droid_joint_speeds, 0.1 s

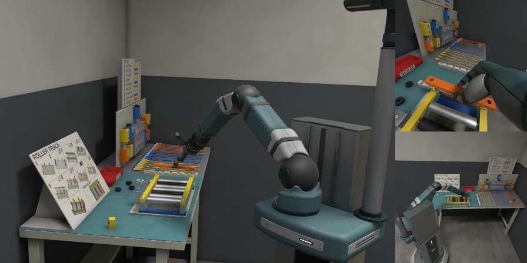R joints 103 50 78 3 48, -78 -740 118, 36 -42 -83, -76 -65 0, 8, tips 16 31 125, 15 63 125, 7 45 63. Torso joints 645. Base. Camera 1066 656 628, -66 -73 -19, -74 67 4

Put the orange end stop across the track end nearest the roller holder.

[0.00, 0.04, -0.02, -0.03, -0.13, 1.00, 0.000, 0.000, 0.000, 0.000, 0.000, 0.000, 0.000, 0.000, 0.000, 0.000, 0.000, 0.000, 0.00]
